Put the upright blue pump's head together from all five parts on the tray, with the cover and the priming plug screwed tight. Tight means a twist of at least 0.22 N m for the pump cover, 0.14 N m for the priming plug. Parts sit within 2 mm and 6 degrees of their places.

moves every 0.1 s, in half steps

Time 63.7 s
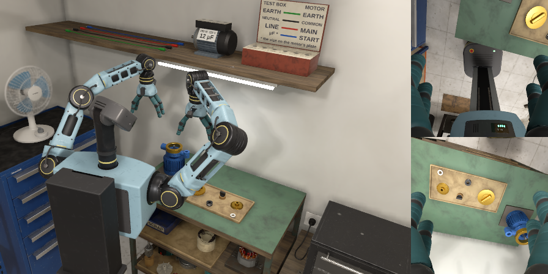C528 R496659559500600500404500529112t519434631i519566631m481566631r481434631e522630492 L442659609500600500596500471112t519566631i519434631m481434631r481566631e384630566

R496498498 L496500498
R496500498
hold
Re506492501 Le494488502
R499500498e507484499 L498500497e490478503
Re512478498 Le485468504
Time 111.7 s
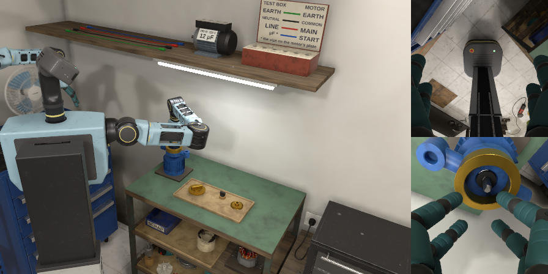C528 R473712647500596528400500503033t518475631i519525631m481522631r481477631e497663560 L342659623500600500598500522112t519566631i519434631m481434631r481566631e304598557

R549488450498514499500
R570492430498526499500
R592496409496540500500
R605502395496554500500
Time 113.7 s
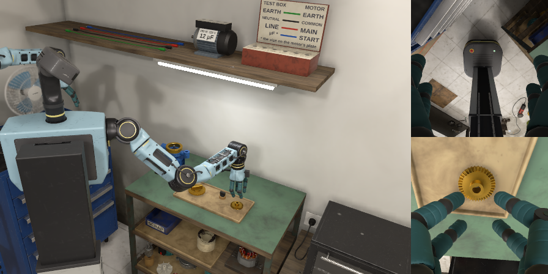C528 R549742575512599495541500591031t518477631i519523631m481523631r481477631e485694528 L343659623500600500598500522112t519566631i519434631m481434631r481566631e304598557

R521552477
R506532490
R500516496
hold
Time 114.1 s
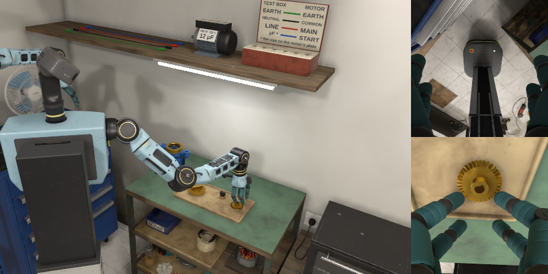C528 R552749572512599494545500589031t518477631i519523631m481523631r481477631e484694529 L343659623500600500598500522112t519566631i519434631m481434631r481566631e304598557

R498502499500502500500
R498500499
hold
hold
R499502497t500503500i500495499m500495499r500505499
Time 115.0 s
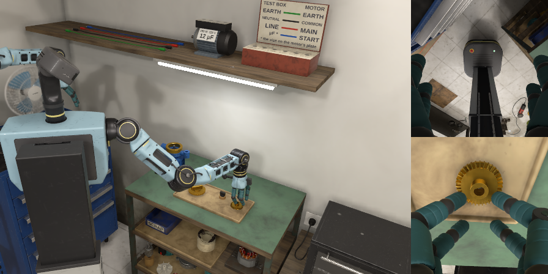C528 R552751572512599494546500589026t518478630i519521630m481521630r481480630e484695530 L343659623500600500598500522112t519566631i519434631m481434631r481566631e304598557

R499512497
R499512497i500501500m500501500r500499500
R498512499
R498512499
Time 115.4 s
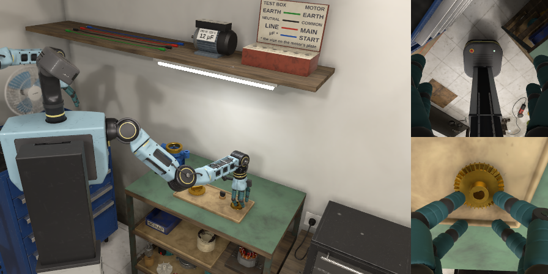C528 R552753572512599494546500589029t518477631i519522631m481523631r481478631e484695530 L343659623500600500598500522112t519566631i519434631m481434631r481566631e304598557

R498512499
R498512496
R498512496
R499508497
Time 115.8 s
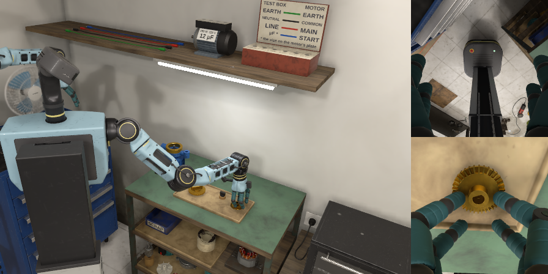C528 R552755573512599494546500589029t518478631i519522631m481523631r481478631e484695531 L343659623500600500598500522112t519566631i519434631m481434631r481566631e304598557

R499498497
hold
hold
hold
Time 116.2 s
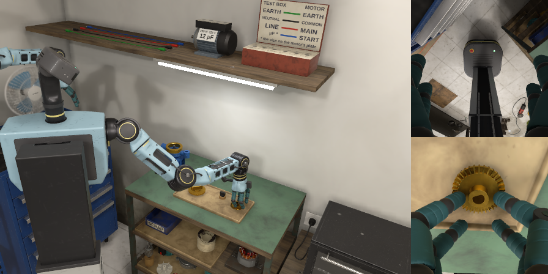C528 R553755573512599494545500589029t518478631i519523631m481523631r481478631e484695531 L343659623500600500598500522112t519566631i519434631m481434631r481566631e304598557

hold
hold
Rt500505500i500495500m500495500r500505500
R498496499
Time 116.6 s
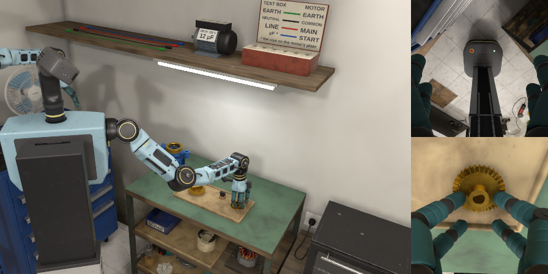C528 R552755572512599494546500589028t518478631i519522631m481522631r481478631e484695531 L343659623500600500598500522112t519566631i519434631m481434631r481566631e304598557

Rt500506500i500495500m500495500r500505500
R498498499t500499500i500495500m500495500r500505500
Ri500498500m500495500r500505500
Ri500501500m500495500r500505500
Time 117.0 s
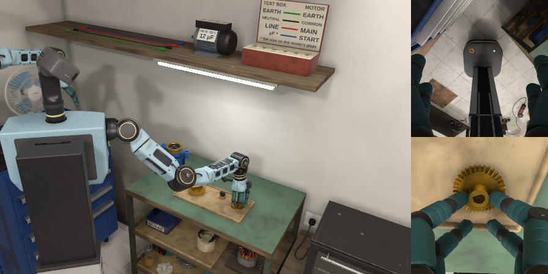C528 R553755573512599494546500589020t518481632i519517631m481515631r481485631e484695531 L343659623500600500598500522112t519566631i519434631m481434631r481566631e304598557

Ri500501500m500495500r500505500
Rm500495500r500505500
Rm500495500r500505500
Rm500495500r500505500
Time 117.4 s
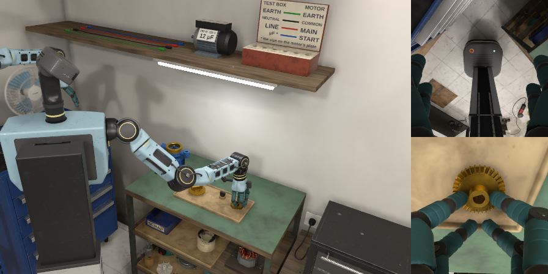C528 R552755573512599494546500589022t518480632i519518631m481510631r481491631e484695531 L343659623500600500598500522112t519566631i519434631m481434631r481566631e304598557

Rm500495500r500505500
Rt500504499i500496499m500497499r500503499
Rt500508498i500490497m500492496r500508496
Rt500511496i500484494m500487493r500513493
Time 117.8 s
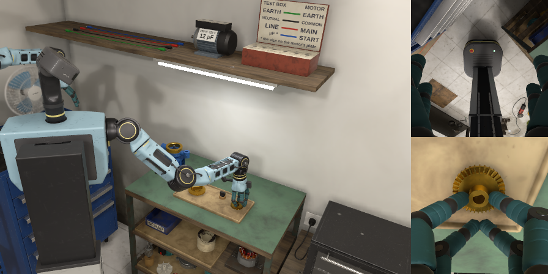C528 R552755573512599494546500589018t518482631i519516631m481506631r481494631e484695531 L343659623500600500598500522112t519566631i519434631m481434631r481566631e304598557

Ri500484494m500487493r500514493
Rt500509497m500487493
hold
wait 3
R499496497
